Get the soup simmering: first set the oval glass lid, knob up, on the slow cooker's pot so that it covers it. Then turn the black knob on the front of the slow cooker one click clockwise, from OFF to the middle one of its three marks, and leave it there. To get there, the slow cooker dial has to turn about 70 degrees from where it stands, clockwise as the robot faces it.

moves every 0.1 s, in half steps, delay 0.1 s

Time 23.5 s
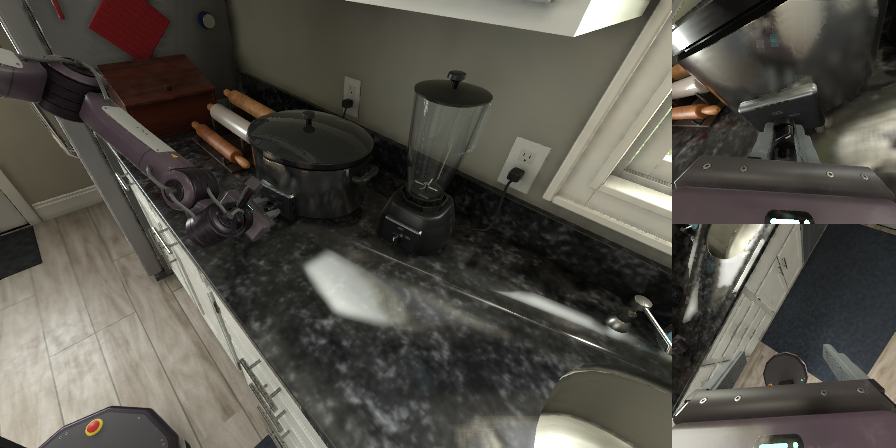C542 R404515197542590507480517404110e314483161 L467618397530544584572547450029e387550389

L500502497508500512500
hold
hold
L500502497500500500523
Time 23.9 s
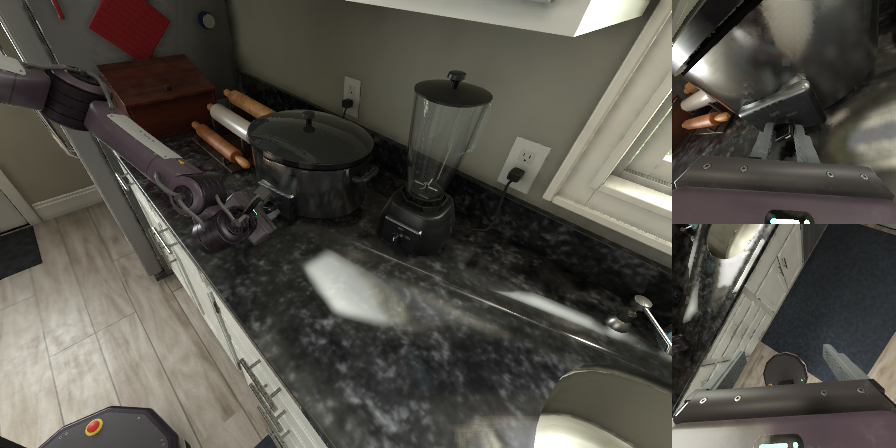C542 R404515197542590507480517404110e314483161 L467618397526541588567558453029e389552386

hold
hold
hold
hold
L504504498
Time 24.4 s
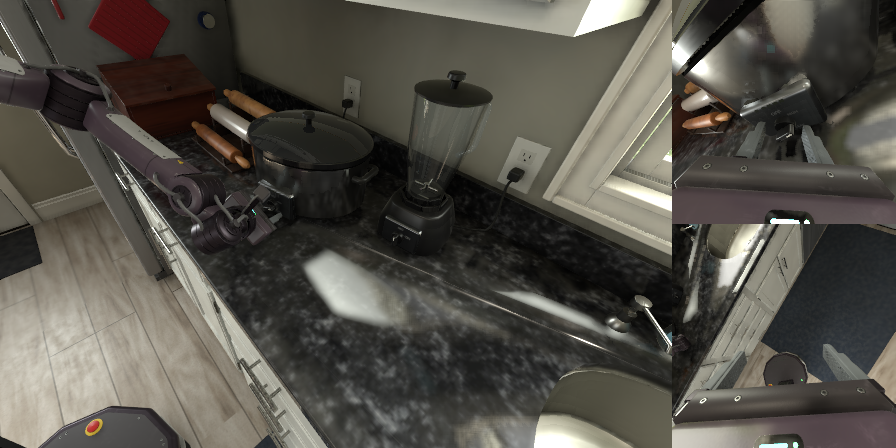C542 R404515197543590507480517404110e314483161 L467618397526541588567558453052e389552387

L501504496
L492496482
L480488469499498499500
L467482459494498495500
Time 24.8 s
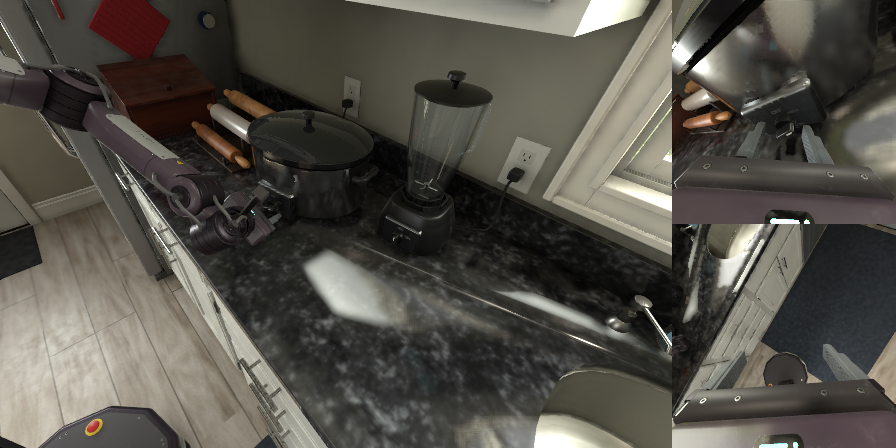C542 R404515197542590507480517404110e314483161 L466617396526541588567558453052e388553387

L457476456487498491540
L447470458481496485540
L443468459476494484540
L446468462476494484540
